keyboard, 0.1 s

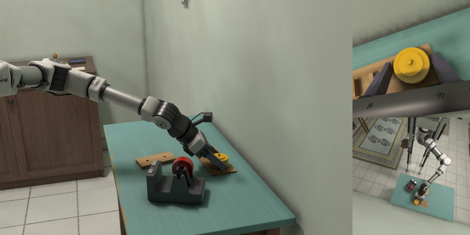R 116 580 1184, 71 70 9, 12 0 -99, 72. Camera 608, -1 35 94, 100 3 0

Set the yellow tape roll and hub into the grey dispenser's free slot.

> s1 x40
